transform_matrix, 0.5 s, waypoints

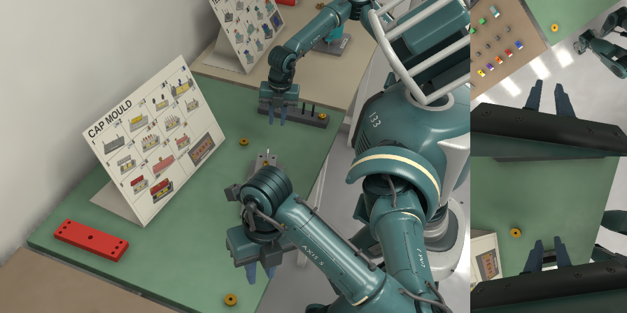R 412 -164 114, 0 1 -100, -97 -25 0, 22. L 220 479 301, 0 0 -100, -72 -70 0, 24. Base. Camera 61 967 1046, 29 -68 -68, -92 -40 1
right matrix: 0.247 -0.969 -0.001 0.412 -0.969 -0.247 0.008 -0.164 -0.008 -0.001 -1.000 0.114; gripper: 0.022
left matrix: 0.697 -0.717 0.002 0.220 -0.717 -0.697 -0.004 0.479 0.004 0.001 -1.000 0.301; gripper: 0.024
base: 0.000 0.000 0.000

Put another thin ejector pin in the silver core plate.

right matrix: 0.247 -0.969 -0.001 0.443 -0.969 -0.247 0.002 -0.339 -0.002 0.001 -1.000 0.092
left matrix: 0.697 -0.717 0.002 0.220 -0.717 -0.697 -0.003 0.479 0.003 0.001 -1.000 0.301
